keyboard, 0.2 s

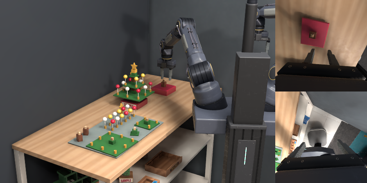R 663 602 2229, 0 100 0, 100 0 -8, 110. L 184 842 2494, 0 100 1, 88 1 -48, 44. Base. Camera 962, 0 35 94, 100 0 0

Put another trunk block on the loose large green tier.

L> d1 s49 q8
